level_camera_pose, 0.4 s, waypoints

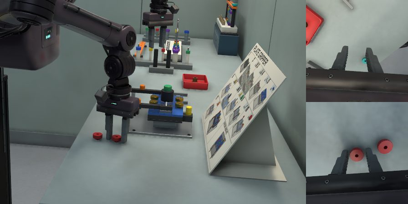R -71 511 1206, 0 100 0, -92 0 39, 36. L 35 343 1727, 0 100 0, -83 0 -56, 36. Base. Camera 525, 2 32 95, 100 -6 0
R482628551500600500408500539036 L509586682500600500417500444036 B500500500

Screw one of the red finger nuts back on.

R482628552500600500408500539000 B501500500
